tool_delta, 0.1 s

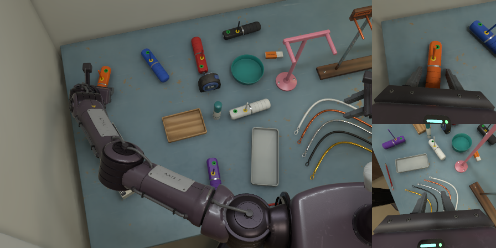R 461 1134 506, -46 89 8, 17 0 98, 36. L -286 1307 652, 9 82 57, 99 0 -14, 60. Base. Camera 1326, 0 93 37, 100 0 0

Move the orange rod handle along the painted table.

L499499502500500500460 B500500500
